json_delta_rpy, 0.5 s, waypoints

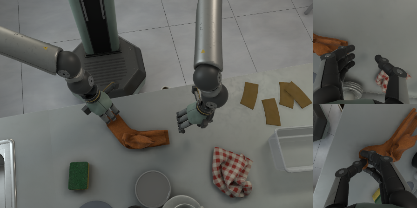R 596 7 852, 18 27 -95, 81 51 30, 0, tips 0 -4 143, 23 -1 144, 0 12 148, -23 1 144. L 698 295 887, 6 -11 -99, 9 99 -11, 49, tips 0 35 145, 23 -33 147, 0 -33 147, -23 -33 147. Base. Camera 927 49 1786, -34 14 -93, 21 98 7

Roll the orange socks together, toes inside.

{"right": {"position": {"x": 48.0, "y": 29.0, "z": 42.5}, "rotation": {"roll": -8.5, "pitch": -4.1, "yaw": 17.6}, "thumb": {"thumb_x": 0.0, "thumb_y": 8.5, "thumb_z": -4.2}, "index": {"index_x": 0.0, "index_y": 0.6, "index_z": -0.5}, "middle": {"middle_x": 0.0, "middle_y": -13.0, "middle_z": -5.0}, "ring": {"ring_x": 0.0, "ring_y": -0.6, "ring_z": -0.3}}, "left": {"position": {"x": 0.0, "y": 0.6, "z": -0.3}, "grip": 0.40, "thumb": {"thumb_x": 0.0, "thumb_y": 0.6, "thumb_z": 0.0}, "index": {"index_x": 0.0, "index_y": -0.2, "index_z": 0.0}, "middle": {"middle_x": 0.0, "middle_y": -0.2, "middle_z": 0.0}, "ring": {"ring_x": 0.0, "ring_y": 0.2, "ring_z": 0.0}}}
